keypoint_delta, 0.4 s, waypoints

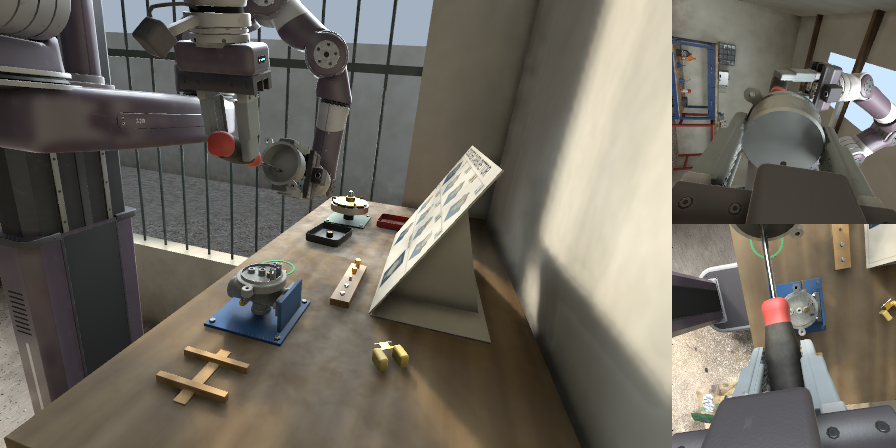R -127 61 461, 6 97 23, 97 0 -25, 33. L -81 106 612, -26 -31 -92, 9 -95 29, 70. Base. Camera 325, 3 32 95, 100 -9 0

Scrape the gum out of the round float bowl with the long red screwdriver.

R507503499535500490471499506 L500500498500508497501489503 B500500500
